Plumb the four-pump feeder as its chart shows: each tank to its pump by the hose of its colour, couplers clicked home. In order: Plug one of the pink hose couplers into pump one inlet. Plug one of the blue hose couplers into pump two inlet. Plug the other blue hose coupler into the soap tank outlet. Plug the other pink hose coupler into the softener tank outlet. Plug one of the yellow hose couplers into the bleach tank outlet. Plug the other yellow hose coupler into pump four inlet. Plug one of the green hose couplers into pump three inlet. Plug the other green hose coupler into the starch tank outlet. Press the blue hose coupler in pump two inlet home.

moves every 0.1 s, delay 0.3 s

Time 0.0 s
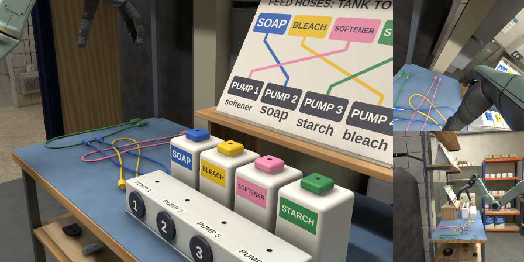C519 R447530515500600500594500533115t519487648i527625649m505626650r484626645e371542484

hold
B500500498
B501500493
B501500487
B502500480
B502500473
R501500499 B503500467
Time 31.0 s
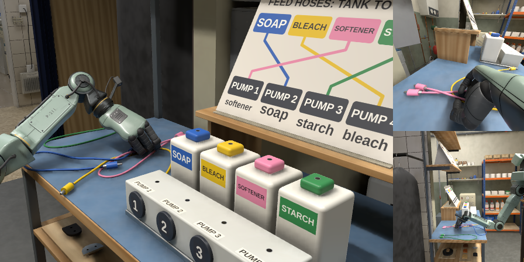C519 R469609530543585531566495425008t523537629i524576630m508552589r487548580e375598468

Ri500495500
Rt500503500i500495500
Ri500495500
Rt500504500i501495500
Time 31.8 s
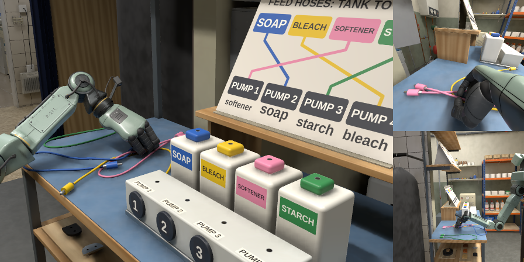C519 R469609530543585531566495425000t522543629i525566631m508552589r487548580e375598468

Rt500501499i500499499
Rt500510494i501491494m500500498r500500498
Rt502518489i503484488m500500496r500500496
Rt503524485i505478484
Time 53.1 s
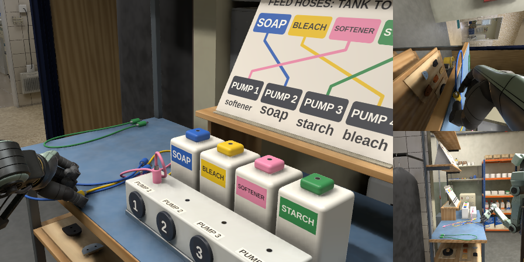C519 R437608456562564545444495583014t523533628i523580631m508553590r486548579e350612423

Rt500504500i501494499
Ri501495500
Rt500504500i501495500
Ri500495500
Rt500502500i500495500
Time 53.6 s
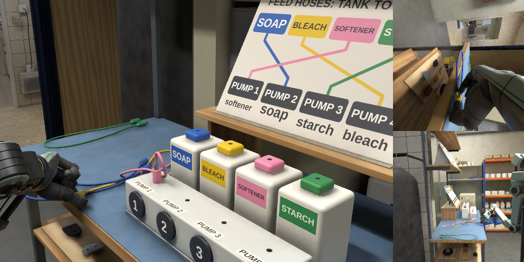C519 R437609456562564545444495583010t523535628i524576630m508553590r486548579e350612423

Rt499497500i500495500
Rt500501499i501497498
Rt501509496i502491495m500500497r500501497
Rt502516493i503486492m500499496r500500496
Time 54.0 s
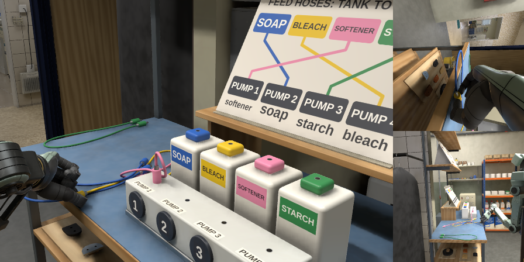C519 R437609456562564545444495583006t523537629i524572631m508553590r486548579e350612423

R500499500t501510496i502490495
R500496500t501510496i502489495m500500496r500500497
R500493500t501512496i502488494m500500496r500500497
R500489500t501512495m500500496r500500497
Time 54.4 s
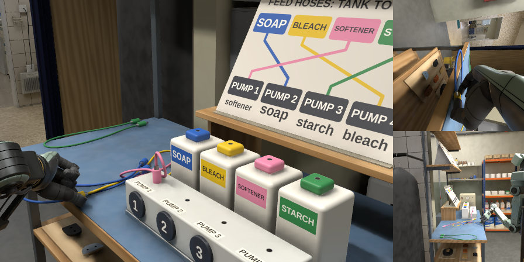C519 R437608456562564545444495583003t523539628i525570630m508552587r486549576e350612423

R500487500t501513495i502487493m500500496r500501497
R500487500t501513494i501486492m500500496r500501497
R500489500t501514494i501485492m500500496r500501497
R500494500m500500497r500501497
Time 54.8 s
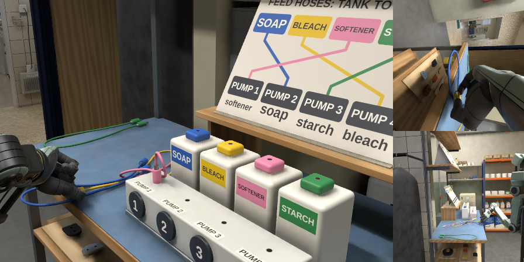C519 R437605456562565545444495583003t523539628i526570631m508552582r486548573e351612423

Rt501515493m500501498
Ri503484491m500501498r500501498
Rt502516492m500502498r500502499
Ri504484490
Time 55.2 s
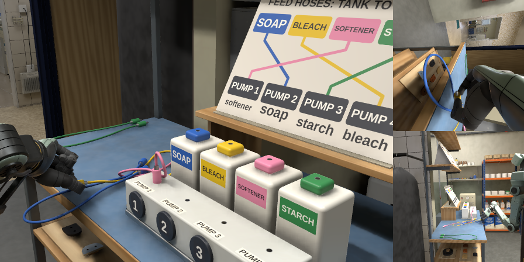C519 R437601456562565545445495583002t523539629i524570631m508552578r486550569e354612422

Rt502517492i504483490
hold
hold
hold
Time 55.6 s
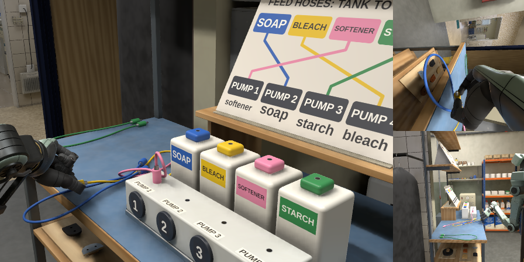C519 R437601456562564545444495583003t523539629i524570631m508554575r486552568e354612422

hold
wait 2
R505504504
R509509508
R511512509
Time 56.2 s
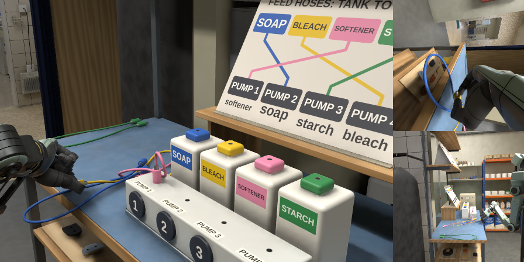C519 R437601456562564545444495583003t523540629i524570632m508554575r486552568e354612422

R510514508t501518491i504482489
R507512505t501519490i504481488
R504508504t501515492i503485491
R502504502t500505498i501494498
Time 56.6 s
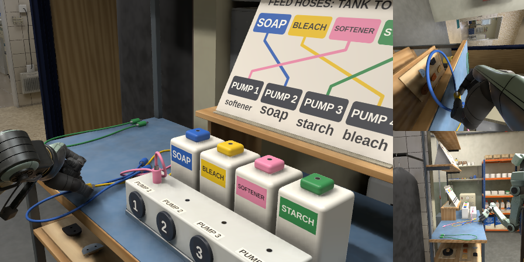C519 R441605459561565545444495583003t523540629i524570632m508554575r486552568e355612423

Rt500499500i500501500
hold
Rt501499500i500501500
Rt501499500i500501500
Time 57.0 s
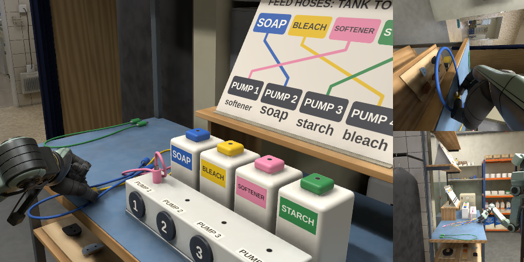C519 R443608460562564545444495583004t522539629i524570632m508554575r486552568e354612423

Rt501496500i500503500
Rt500495500i499504499
hold
Rt499500500i500503499m500499506r500498505
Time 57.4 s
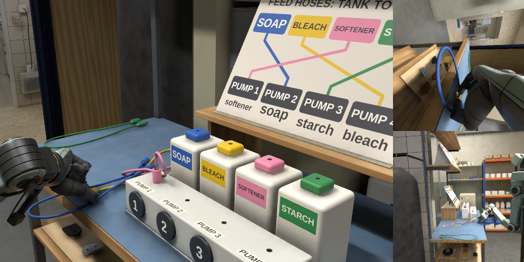C519 R443608460562564545444495583006t522538629i524572632m508554575r486552568e354612423

Rt500501500i500500499m500498514r500496512
hold
Rt501503499i501495499m500500506r500499505
Rt501508497i502491497m500500497r500501497
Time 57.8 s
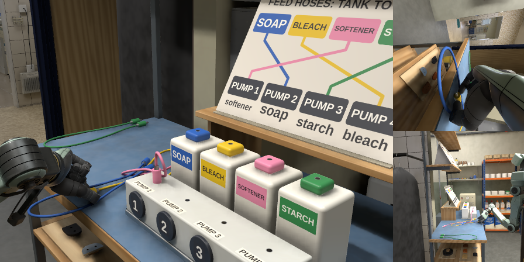C519 R443609460562564545444495583011t522534629i524576631m508554579r486551570e354612423

Rt501511496i502489496r500500496
Rt500508497m500500496r500500497
Rt500502500i500497499m500500496r500500497
R500499500t500500501i500499500r500501497
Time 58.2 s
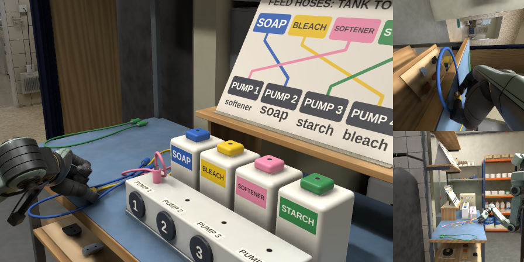C519 R443608460562564545444495583004t523539627i525571629m508552586r486549576e354612423

R500494500t500499501i500501500m500499500r500500499
R500487500t500498501i500504501m500500503r500499504
R497481500t500497500i499506500m500500507r500499507
R492480501m500501507
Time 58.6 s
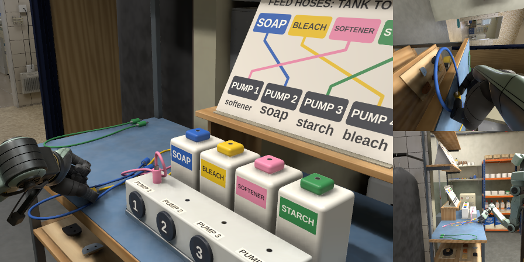C519 R443608460562565545444495583004t523539628i524571630m508552581r486549573e354612423

R482487503i499503500
R473496505
R469506505
R470512504
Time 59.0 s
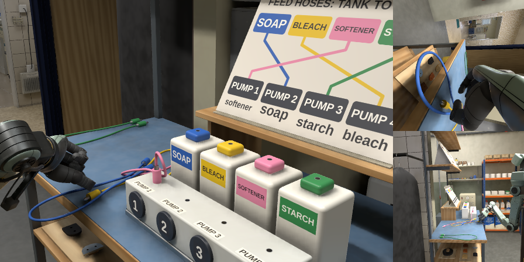C519 R440600461562564545445495583010t523536628i524577630m508552589r486548579e357612423

R479510503
R489505502
R496502501
R499501500
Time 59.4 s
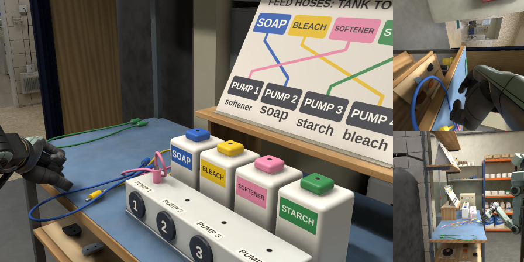C519 R427603463562564545445495583010t523536628i523577630m508553590r486548579e344612425

hold
hold
R502504497
R504508494
R503512495
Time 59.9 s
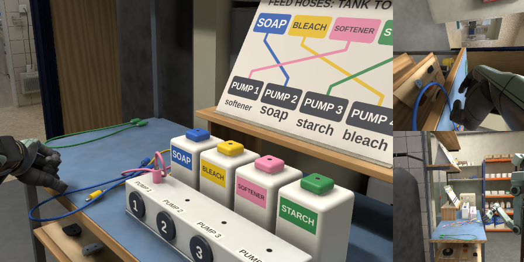C519 R425604463562564545444495583010t523536628i523577630m508553590r486548579e340612426

R502513497
R501511499
R500508500
R499505500
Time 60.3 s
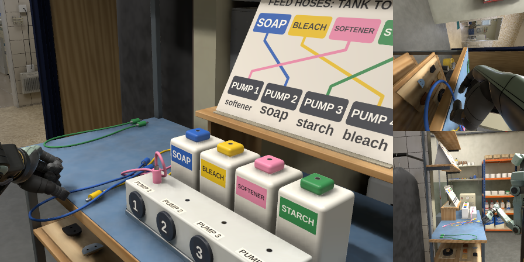C519 R426608461562564546444495583010t523536628i523577630m508553590r486548579e339612426

hold
hold
Rt500501501i500499501
Rt500505501i501496501
